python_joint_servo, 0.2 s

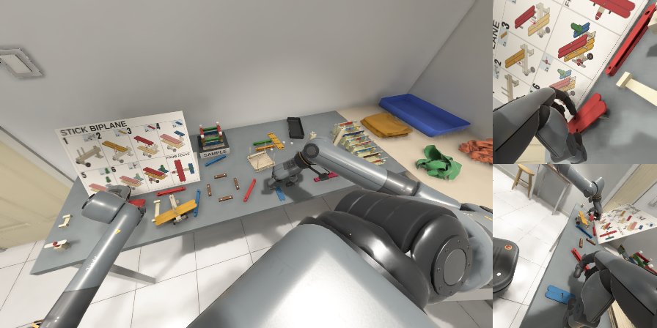R joints -44 55 25 130 89 -64 -52, 317 -392 47, -1 0 -100, 59 81 -1, 23, tips 17 19 108, 26 73 109, 6 44 74, -13 40 66. L joints 28 29 -45 92 1 -64 26, 644 135 28, 22 36 -91, -92 39 -7, 19, tips 17 -21 107, 26 -70 109, 6 -44 75, -13 -40 67. Torso joints 637. Base. Camera 111 -49 609, 52 -41 -75, -62 -78 0
right.servo_j([-0.772, 0.969, 0.435, 2.267, 1.562, -1.120, -0.915])
right.gripper.move(0.023)
right.move_thumb(0.017, 0.019, 0.108)
right.move_index(0.026, 0.073, 0.109)
right.move_middle(0.006, 0.044, 0.074)
right.move_ring(-0.013, 0.040, 0.066)
left.servo_j([0.492, 0.502, -0.791, 1.609, 0.009, -1.118, 0.459])
left.gripper.move(0.019)
left.move_thumb(0.017, -0.021, 0.107)
left.move_index(0.026, -0.070, 0.109)
left.move_middle(0.006, -0.044, 0.075)
left.move_ring(-0.013, -0.040, 0.067)
torso.move(0.637)
base.move(0.000, 0.000, 0.000)

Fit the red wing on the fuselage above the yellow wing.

right.move_middle(0.006, 0.044, 0.075)
right.move_ring(-0.013, 0.041, 0.066)
left.gripper.move(0.015)
left.move_thumb(0.017, -0.024, 0.107)
left.move_index(0.026, -0.066, 0.109)
base.move(0.000, 0.000, -0.001)
